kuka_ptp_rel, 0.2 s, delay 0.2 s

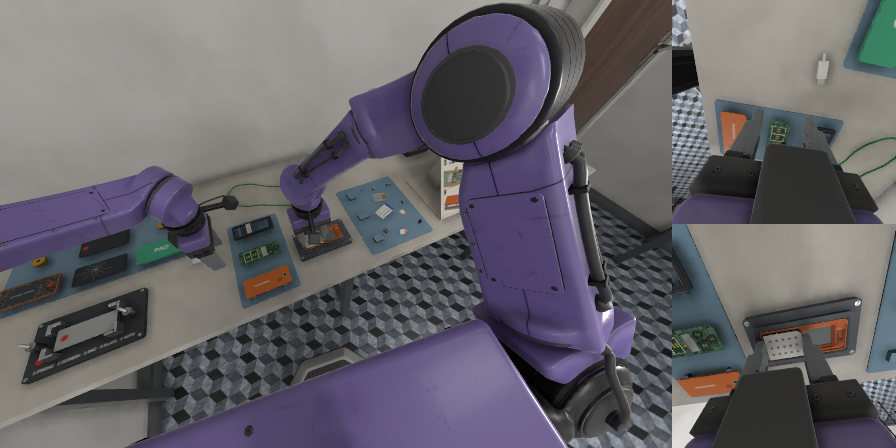R joints 143 -9 25 104 0 -45 40, 456 -57 883, 0 0 -100, 11 -99 0, 49. L joints 125 46 53 114 84 85 -50, 454 181 925, 0 0 -100, 99 12 0, 57. Torso joints 706. Base. Head -17 54. Camera 120 -21 1412, 56 -17 -81, -29 -96 0

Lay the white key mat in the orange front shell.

R: PTP_REL {A1 0.28, A2 0.11, A3 0.09, A4 0.08, A5 0.10, A6 -0.25, A7 0.05}
R: GRIP(64.5)
